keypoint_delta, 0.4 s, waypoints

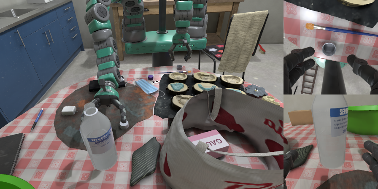R -149 421 432, 5 14 -99, -100 0 -5, 114, tips 0 -67 146, 12 65 146, -12 65 146. L 194 445 938, 0 100 1, -100 0 -4, 56, tips 0 37 145, 12 -36 146, -12 -36 146. Camera 515, -3 59 81, 100 5 0

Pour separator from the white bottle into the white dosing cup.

R501516444495499498506499500t500502500i500499500m500499500 L502534503511500500489500499t500495500i500505500m500505500
